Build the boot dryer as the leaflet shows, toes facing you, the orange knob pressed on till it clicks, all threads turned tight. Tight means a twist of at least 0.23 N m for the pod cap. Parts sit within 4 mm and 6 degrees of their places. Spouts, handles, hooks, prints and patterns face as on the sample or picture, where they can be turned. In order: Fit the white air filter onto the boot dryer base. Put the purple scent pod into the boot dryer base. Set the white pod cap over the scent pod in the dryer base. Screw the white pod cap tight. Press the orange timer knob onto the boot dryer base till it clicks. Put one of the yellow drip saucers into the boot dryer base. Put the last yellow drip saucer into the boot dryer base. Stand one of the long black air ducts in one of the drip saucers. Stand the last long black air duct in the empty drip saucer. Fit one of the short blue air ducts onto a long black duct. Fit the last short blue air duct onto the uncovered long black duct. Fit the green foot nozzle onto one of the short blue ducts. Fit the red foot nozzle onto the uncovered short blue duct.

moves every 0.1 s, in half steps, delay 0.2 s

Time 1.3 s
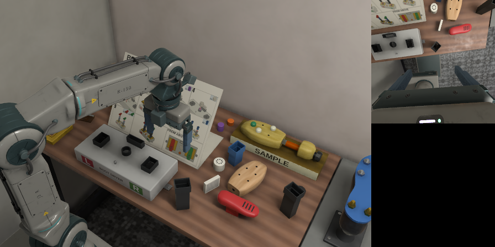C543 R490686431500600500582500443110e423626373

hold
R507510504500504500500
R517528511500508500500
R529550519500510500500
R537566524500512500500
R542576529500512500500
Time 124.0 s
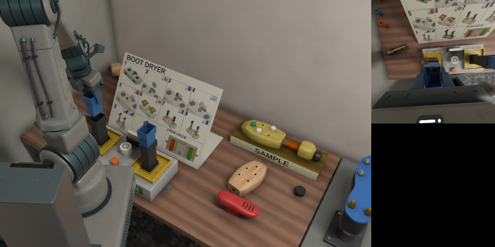C543 R426704495511598518584500446037e426585422

hold
R501502499
R500508500
R500514500497500500500
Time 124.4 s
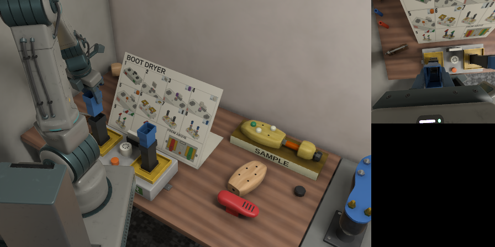C543 R426704495511598518584500446037e426585423

R501518499
R500518500e471504514
R501516499e475504512
R499512499e482502510
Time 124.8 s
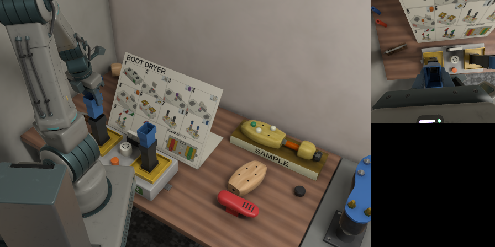C543 R426707495511598516584499446037e421585426

R500512500
R500514500
R501518499
R501518499
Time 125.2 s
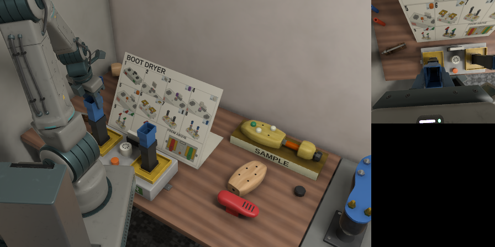C543 R426710495511598516584499446037e418586427

R501522499
R499524499
R499524499
R500522497
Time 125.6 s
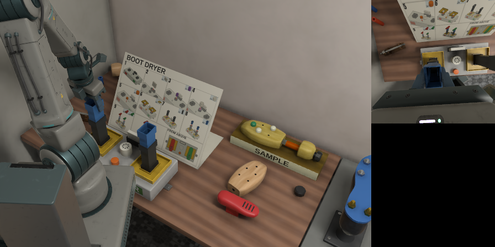C543 R426713495511598517584500446037e415587430

R500526497
R500524497
R499514499
R499510499
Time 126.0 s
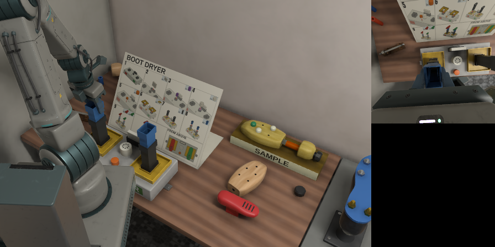C543 R426714495511598517584500446037e413587432

R500508497
hold
hold
R500504497497500500515
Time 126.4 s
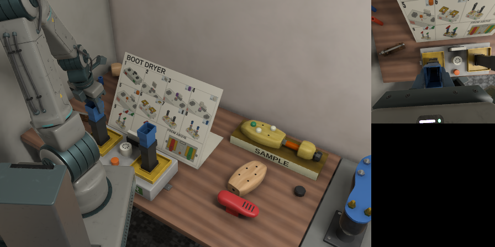C543 R426714495511598517584500446037e414587431

R500502497
R500500500
hold
hold
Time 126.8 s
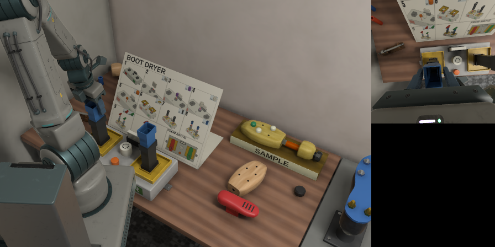C543 R426715495511598517584499446052e414587432

hold
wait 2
R500474500
R503450503500502500500
R522436518499514501500
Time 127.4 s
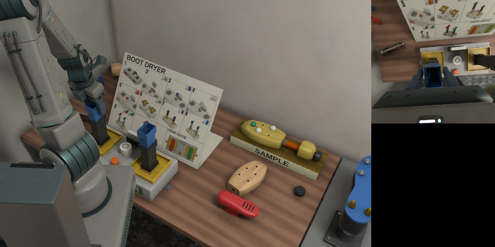C543 R426715495511598516584499446052e414587432

R546436538499526501500
R562446556497534503500
R571454562497536503500
R575462566497538503500
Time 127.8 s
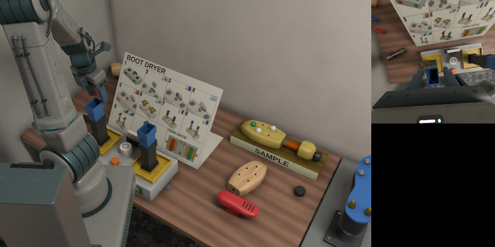C543 R431702499512598515579500438052e422585425

R578468569497538503500
R580474570497538503500
R580476570497538503500
R581482571500536503500
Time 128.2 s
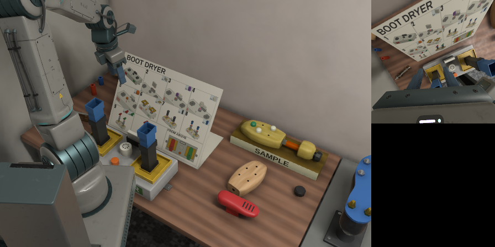C543 R449692515512599508555500417052e413590442

R582488570500536503500
R582494570499538504500e513556600
R582500570499538504519
R584512569500536503500
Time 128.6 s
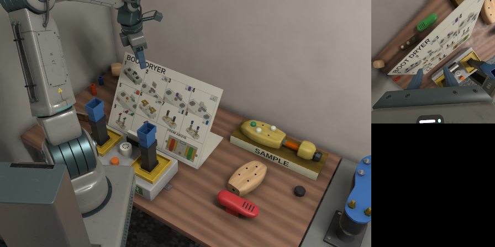C543 R467688530511599503530499405052e414601464

R585520564502536504500
R582532561502538504500
R579546556502538504500
R573562548503538503500
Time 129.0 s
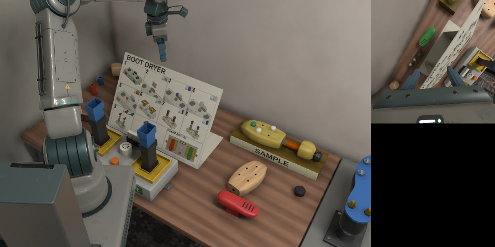C543 R483691543509600500506499400071e422612479

R569574535503538503500
R559584522503536503500
R551592513503536503500
R541598500503538503500e532562527
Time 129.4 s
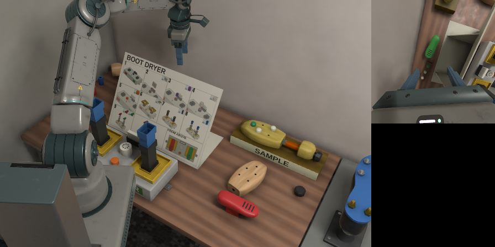C543 R501706554505600498474499404071e439632494

R534602488503538503500e523556522
R526598481503538503500e517546517
R521588475503536503500e513538512
R515568476503528503500
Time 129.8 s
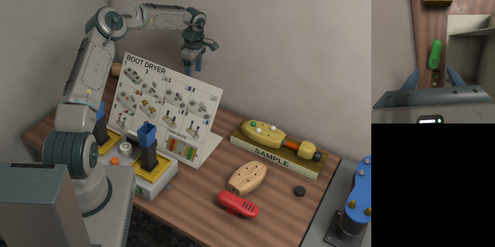C543 R509727553502600498448499415071e445645499

R508548480501518501500
R504524490
hold
R500500500
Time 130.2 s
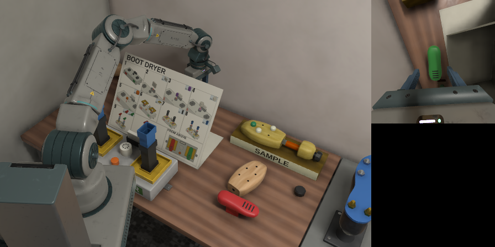C543 R512741549500600500433499426071e447649501

hold
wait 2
Re504492496
Re519478488
Re531470482
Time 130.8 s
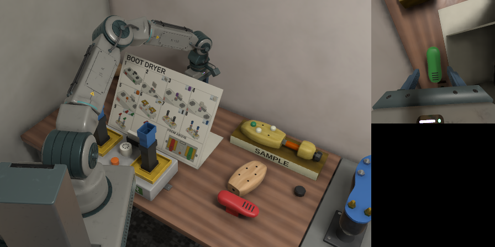C543 R512741549500600500433500426071e447649500

Re533470479
Re535472478
R497500500e535474478
Re535478478
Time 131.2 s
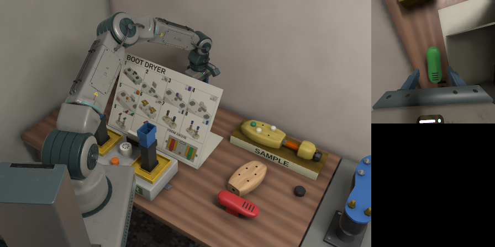C543 R512741549500600500433500426071e452644497

Re528484482
hold
hold
R500502500
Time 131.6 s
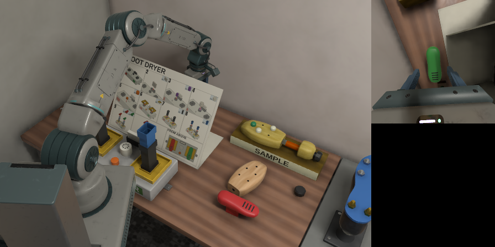C543 R512741549500600500433500426071e460639493

R500514497
R500526494
R500536494
R501542496
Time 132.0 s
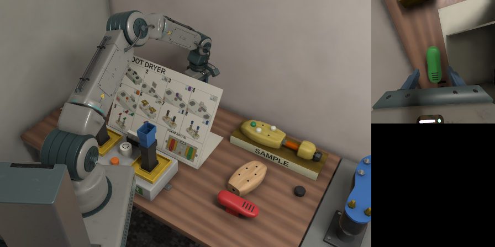C543 R512743548500600500433500426071e460640494

R501546499
R500546500
R500540500
R499534499
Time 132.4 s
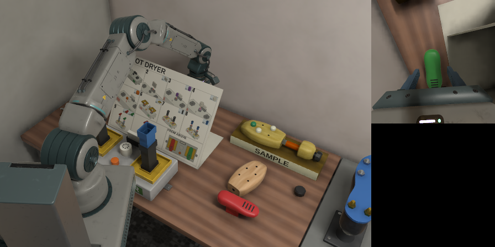C543 R512751548500600499433500426071e462644495

R500522500
R500512500500500500469
R500506500
hold
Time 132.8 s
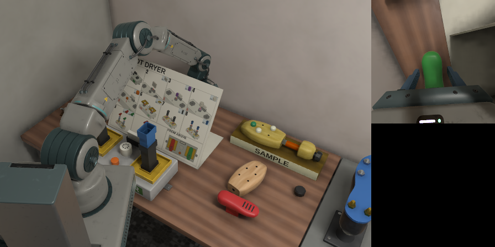C543 R512759548500600499433500426071e463649496

R500502500
hold
R500502500500500500495
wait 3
R500478500500496500500
R500452503500492500500
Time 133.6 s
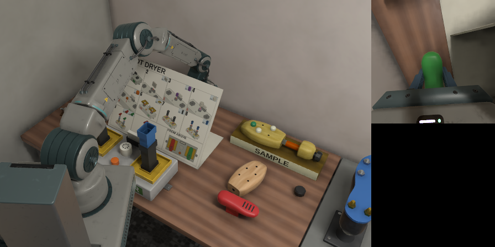C543 R512759548500600500433500426044e463650496

R500424506501482499500
R500410506500472500500
R500400508500468500500
R499396507500468500500
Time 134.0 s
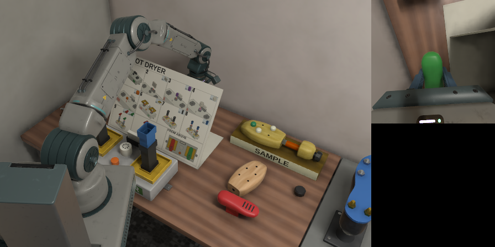C543 R512745549501600500443500418044e461640493

R496394504499468501500
R493396502499468501500
R490398496500468500500
R484396491500468500500
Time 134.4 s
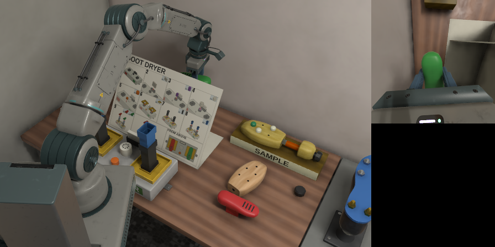C543 R512722550500600500465500406044e460629487

R478398485500468500500
R474404478499468501500
R467410466499468501500
R461416454500468500500
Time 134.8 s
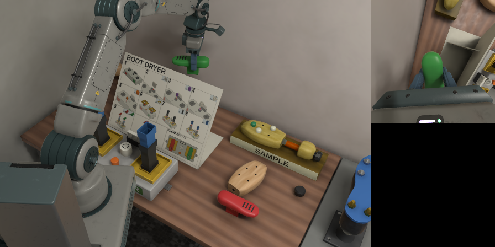C543 R508703547501600500486500401044e457620481

R452428440500468500500
R449442432499468501500
R444460425499468501500
R441474420500468500500
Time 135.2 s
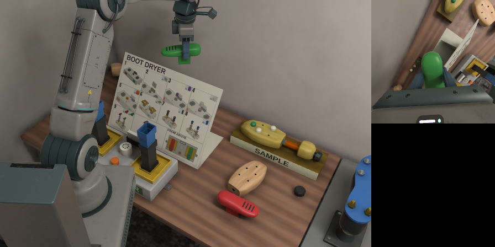C543 R497684534500600500513500401044e449602465

R440486415500470500500
R441496414499468501500
R441504414499468501500
R443510412499468501500
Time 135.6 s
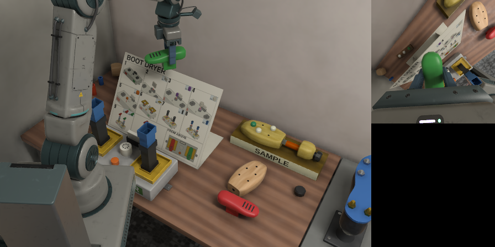C543 R485681516500600501537500407044e441591446

R443516412500468500500
R445520415500468500500
R448524415497468500500
R448526415497468500500
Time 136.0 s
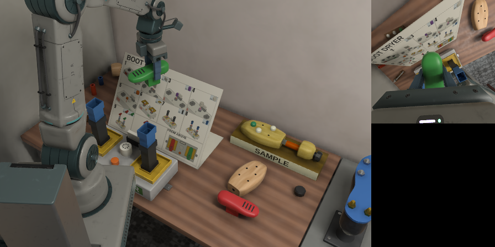C543 R474684499500600501556501417044e437586432

R451528418500468500500
R456526425500470500500
R466522443499468501500
R476516461499470501500
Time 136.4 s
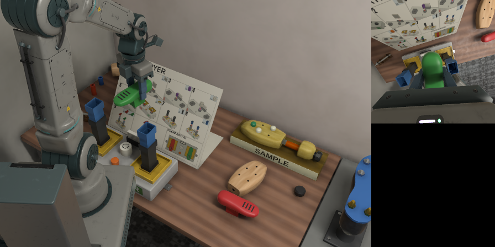C543 R462690479501600501576500435044e433584411

R488508481499482501500
hold
hold
hold
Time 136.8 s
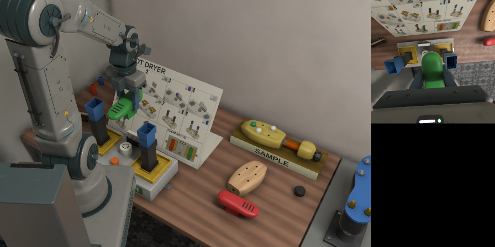C543 R459693474500600500585500447044e432584407

R525506485
R547512470501500499500
R558514464
R553512467
